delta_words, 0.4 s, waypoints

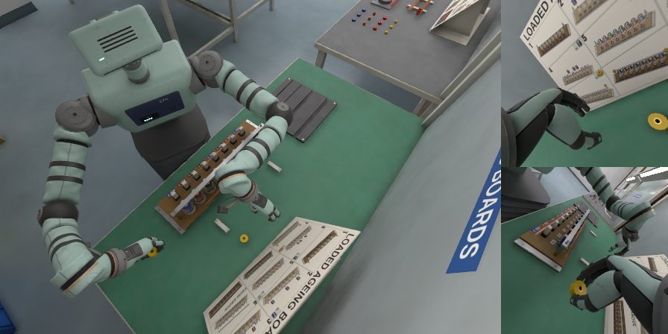R -305 703 98, 0 100 0, 80 0 60, 21, tips 12 21 105, 20 55 106, 5 55 105. L 17 737 214, -1 100 1, -93 -1 36, 40, tips 12 -13 104, 20 -65 105, 5 -66 105. Base. Camera 832, -3 89 46, 100 3 0

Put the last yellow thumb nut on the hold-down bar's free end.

R left 1 tipaway 0 close 15t501511498i498494498m500497499 L left 62 down 41 near 60 ccw 11 tipright 1 open 1t500500500i500500500m500500500 B500500500
